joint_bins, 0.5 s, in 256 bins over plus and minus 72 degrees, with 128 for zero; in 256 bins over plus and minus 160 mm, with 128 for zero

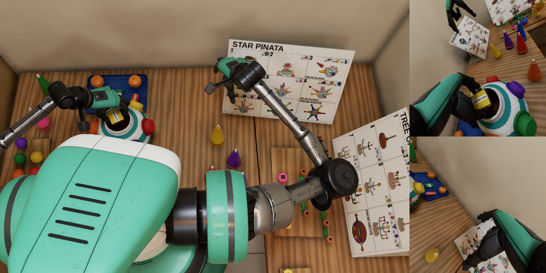R joints 36 64 -29 122 60 -73 23, 462 -233 303, 0 -1 -100, 94 34 0, 96, tips 15 -12 123, 23 106 124, 6 106 125, -10 40 66, -21 39 60. L joints 41 58 -49 120 75 -62 -15, 404 120 224, 0 1 -100, -43 90 1, 37, tips 16 -20 124, 24 -72 125, 7 -72 125, -10 -43 56, -22 -42 51. Torso joints 347. Base. Camera -131 -160 1312, 38 0 -92, -2 -100 0

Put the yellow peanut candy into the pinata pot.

128 128 128 128 128 128 128 255 128 128 128 128 128 128 128 128 128 128 128 128 128 128 128 127 128 127 128 128 129 127 60 128 128 128 128 128 128 128 128 128 128 128 128 128 128 128 128 128 128 128
